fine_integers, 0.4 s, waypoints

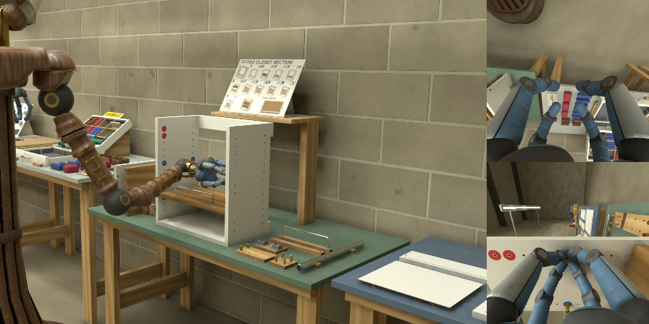R 611 -641 287, -13 -99 0, 70 -9 -71, 5, tips 0 -13 179, 12 -1 179, 0 12 179, -13 0 178. L 423 551 459, 20 -1 -98, -69 71 -14, 50, tips 0 35 179, 35 0 179, 0 -35 179, -35 0 179. Base. Camera -1187 -2013 726, 80 58 -16, 59 -81 2
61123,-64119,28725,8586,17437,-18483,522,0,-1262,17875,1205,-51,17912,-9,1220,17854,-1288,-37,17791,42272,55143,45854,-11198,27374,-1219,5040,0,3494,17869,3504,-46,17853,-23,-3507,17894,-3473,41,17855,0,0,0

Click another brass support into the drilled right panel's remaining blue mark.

60887,-65186,28735,8591,17436,-18483,0,0,1040,16272,-2096,-258,15508,97,-1888,15545,1618,-139,15786,42267,55182,45837,-11199,27373,-1218,5034,0,3482,17866,3510,-37,17848,-4,-3509,17825,-3420,28,17866,-3,30,10
